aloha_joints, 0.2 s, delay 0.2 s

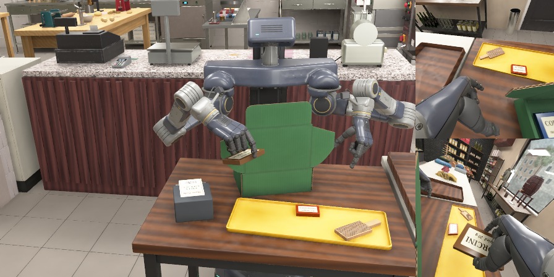R joints 29 89 -45 61 96 -86 -17, 591 -105 221, -6 32 -95, 60 77 22, 42, tips 15 8 124, 16 85 125, 7 45 63, -10 43 56, -22 42 51. L joints 76 84 -56 119 91 -96 80, 395 236 125, -8 -53 -85, -84 -42 34, 61, tips 15 5 124, 15 -98 125, 6 -43 74, -10 -40 66, -21 -39 60. Torso joints 398. Base. Camera 1811 -98 775, -92 -8 -38, -8 100 -4
[1.319, 1.463, -0.976, 2.078, 1.581, -1.678, 1.397, 0.63, 0.015, 0.005, 0.124, 0.015, -0.098, 0.125, 0.006, -0.043, 0.074, -0.010, -0.040, 0.066, -0.021, -0.039, 0.060, 0.515, 1.554, -0.786, 1.064, 1.684, -1.505, -0.290, 0.44, 0.015, 0.008, 0.124, 0.016, 0.085, 0.125, 0.007, 0.045, 0.063, -0.010, 0.043, 0.056, -0.022, 0.042, 0.051, 0.398, 0.000, 0.000, 0.000]

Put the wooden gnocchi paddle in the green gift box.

[1.119, 1.489, -1.129, 1.825, 1.332, -1.575, 1.400, 0.63, 0.015, 0.005, 0.124, 0.015, -0.099, 0.125, 0.006, -0.043, 0.074, -0.010, -0.040, 0.066, -0.021, -0.040, 0.059, 0.777, 1.519, -0.669, 1.330, 1.720, -1.462, -0.053, 0.28, 0.016, 0.029, 0.122, 0.017, 0.064, 0.123, 0.007, 0.045, 0.063, -0.010, 0.044, 0.056, -0.022, 0.042, 0.051, 0.398, 0.000, 0.000, 0.000]
